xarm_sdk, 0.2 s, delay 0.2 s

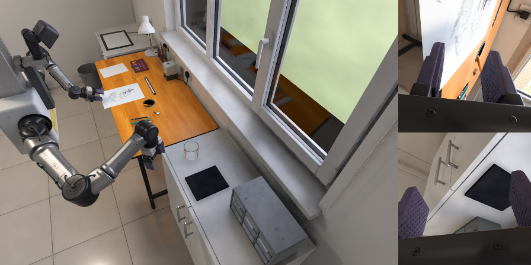R 488 -488 1002, 7 -7 -100, 71 70 0, 94. L 345 398 792, 90 1 -45, 45 -1 90, 44. Base. Camera 366 -1206 1899, 30 63 -72, 90 -43 0
right.set_servo_cartesian([487.7, -488.3, 1002.3, -179.9, 5.7, 134.7])
right.set_gripper_position(848)
left.set_servo_cartesian([345.1, 397.7, 792.0, 116.5, -0.4, 90.2])
left.set_gripper_position(395)
base.move(0.0, 0.0, 0.0)

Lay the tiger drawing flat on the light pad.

right.set_servo_cartesian([488.9, -488.4, 1002.6, -179.9, 5.7, 134.7])
left.set_servo_cartesian([341.4, 397.3, 757.2, 105.5, -0.2, 90.2])
base.move(0.0, 0.2, 0.0)
